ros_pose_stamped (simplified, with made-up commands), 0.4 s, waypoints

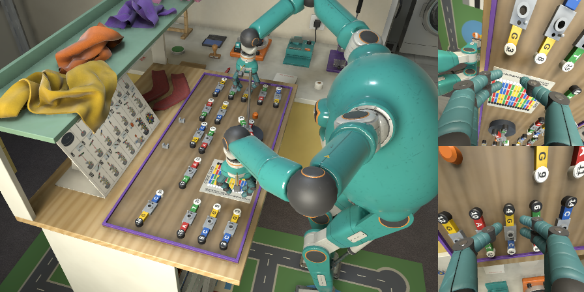R 489 -277 64, 5 -8 -100, 100 -6 5, 29, tips 0 -23 146, 12 22 147, -12 23 146. L 366 298 75, 1 -16 -99, 97 23 -2, 29, tips 0 24 145, 12 -22 146, -12 -22 147. Base. Camera 185 1049 930, 23 -72 -66, -95 -30 0
right_pose: {position: {x: 0.4892, y: -0.2765, z: 0.0642}, orientation: {x: 0.727, y: 0.685, z: -0.011, w: 0.045}}
right_gripper: {position: 0.0288}
right_thumb: {thumb_x: 0.0000, thumb_y: -0.0234, thumb_z: 0.1455}
right_index: {index_x: 0.0115, index_y: 0.0224, index_z: 0.1465}
right_middle: {middle_x: -0.0115, middle_y: 0.0226, middle_z: 0.1464}
left_pose: {position: {x: 0.3660, y: 0.2981, z: 0.0747}, orientation: {x: 0.619, y: 0.781, z: -0.057, w: 0.055}}
left_gripper: {position: 0.0289}
left_thumb: {thumb_x: 0.0000, thumb_y: 0.0237, thumb_z: 0.1454}
left_index: {index_x: 0.0115, index_y: -0.0221, index_z: 0.1464}
left_middle: {middle_x: -0.0115, middle_y: -0.0224, middle_z: 0.1468}
base: {forward: 0.0000, left: 0.0000, turn_left: 0.000}

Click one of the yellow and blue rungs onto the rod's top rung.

right_pose: {position: {x: 0.4895, y: -0.2768, z: 0.0639}, orientation: {x: 0.727, y: 0.685, z: -0.011, w: 0.045}}
right_gripper: {position: 0.0289}
right_thumb: {thumb_x: 0.0000, thumb_y: -0.0235, thumb_z: 0.1455}
right_index: {index_x: 0.0115, index_y: 0.0225, index_z: 0.1464}
right_middle: {middle_x: -0.0115, middle_y: 0.0227, middle_z: 0.1464}
left_pose: {position: {x: 0.3594, y: 0.4098, z: 0.0670}, orientation: {x: 0.704, y: 0.708, z: -0.051, w: 0.023}}
left_gripper: {position: 0.0292}
left_thumb: {thumb_x: 0.0000, thumb_y: 0.0246, thumb_z: 0.1457}
left_index: {index_x: 0.0115, index_y: -0.0224, index_z: 0.1463}
left_middle: {middle_x: -0.0115, middle_y: -0.0217, middle_z: 0.1468}
base: {forward: 0.0000, left: -0.0001, turn_left: -0.001}
